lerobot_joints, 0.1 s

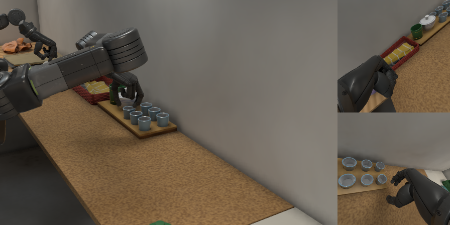R joints 126 40 -107 119 -104 101 -54, 487 -205 127, 3 2 -100, 62 -79 0, 38, tips 16 20 125, 24 74 126, 7 73 126, -10 41 66, -21 40 59. L joints 105 72 -79 95 100 -68 -2, 539 355 153, -4 -10 -99, -90 44 0, 0, tips 21 -44 81, 17 -48 125, 6 -43 74, -10 -40 66, -22 -39 60. Torso joints 168. Base. Camera -392 -1237 602, 68 65 -35, 69 -72 0
{"right_j1.pos": 126.2, "right_j2.pos": 40.1, "right_j3.pos": -107.5, "right_j4.pos": 118.6, "right_j5.pos": -104.1, "right_j6.pos": 101.4, "right_j7.pos": -54.0, "right_grip.pos": 40, "right_thumb_x.pos": 15.5, "right_thumb_y.pos": 20.2, "right_thumb_z.pos": 124.5, "right_index_x.pos": 23.5, "right_index_y.pos": 73.6, "right_index_z.pos": 125.6, "right_middle_x.pos": 6.7, "right_middle_y.pos": 73.2, "right_middle_z.pos": 125.5, "right_ring_x.pos": -9.9, "right_ring_y.pos": 40.7, "right_ring_z.pos": 66.0, "right_little_x.pos": -21.1, "right_little_y.pos": 39.5, "right_little_z.pos": 59.2, "left_j1.pos": 104.9, "left_j2.pos": 72.0, "left_j3.pos": -79.4, "left_j4.pos": 94.7, "left_j5.pos": 99.7, "left_j6.pos": -67.5, "left_j7.pos": -1.6, "left_grip.pos": 0, "left_thumb_x.pos": 20.7, "left_thumb_y.pos": -44.4, "left_thumb_z.pos": 80.6, "left_index_x.pos": 17.2, "left_index_y.pos": -48.0, "left_index_z.pos": 124.6, "left_middle_x.pos": 6.1, "left_middle_y.pos": -43.3, "left_middle_z.pos": 74.4, "left_ring_x.pos": -10.3, "left_ring_y.pos": -40.2, "left_ring_z.pos": 66.4, "left_little_x.pos": -22.2, "left_little_y.pos": -38.9, "left_little_z.pos": 59.5, "t1.pos": 168.5, "forward.pos": 0.0, "left.pos": 0.0, "turn_left.pos": 0.0}

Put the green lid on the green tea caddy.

{"right_j1.pos": 127.6, "right_j2.pos": 47.9, "right_j3.pos": -108.4, "right_j4.pos": 125.2, "right_j5.pos": -104.5, "right_j6.pos": 103.3, "right_j7.pos": -53.9, "right_grip.pos": 40, "right_thumb_x.pos": 15.4, "right_thumb_y.pos": 20.3, "right_thumb_z.pos": 124.5, "right_index_x.pos": 23.5, "right_index_y.pos": 73.8, "right_index_z.pos": 125.6, "right_middle_x.pos": 6.7, "right_middle_y.pos": 73.3, "right_middle_z.pos": 125.6, "right_ring_x.pos": -9.9, "right_ring_y.pos": 40.7, "right_ring_z.pos": 65.7, "right_little_x.pos": -21.6, "right_little_y.pos": 39.5, "right_little_z.pos": 58.5, "left_j1.pos": 104.8, "left_j2.pos": 72.0, "left_j3.pos": -79.5, "left_j4.pos": 94.7, "left_j5.pos": 99.7, "left_j6.pos": -67.5, "left_j7.pos": -1.6, "left_grip.pos": 0, "left_thumb_x.pos": 20.7, "left_thumb_y.pos": -44.5, "left_thumb_z.pos": 80.6, "left_index_x.pos": 17.3, "left_index_y.pos": -48.3, "left_index_z.pos": 124.2, "left_middle_x.pos": 6.1, "left_middle_y.pos": -43.3, "left_middle_z.pos": 74.4, "left_ring_x.pos": -10.3, "left_ring_y.pos": -40.2, "left_ring_z.pos": 66.3, "left_little_x.pos": -22.1, "left_little_y.pos": -38.9, "left_little_z.pos": 59.5, "t1.pos": 168.4, "forward.pos": 0.0, "left.pos": 0.0, "turn_left.pos": 0.0}
